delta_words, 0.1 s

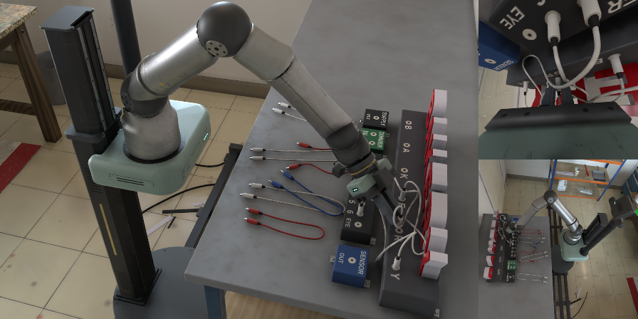R 318 848 785, 53 68 -51, 69 0 72, 11. Base. Camera 1764, -2 65 76, 100 4 0

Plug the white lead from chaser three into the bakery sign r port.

R right 3 near 2 tipaway 0 close 10 B500500500
